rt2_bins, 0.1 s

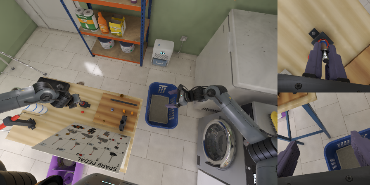R 498 -136 94, -3 65 -76, 99 -8 -11, 94. L 339 461 112, 22 16 -96, 58 -81 -1, 13. Base. Camera 214 13 845, 35 8 -93, 23 -97 0

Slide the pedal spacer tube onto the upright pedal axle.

0 128 128 128 128 128 128 0 128 128 128 128 128 128 184 128 128 128
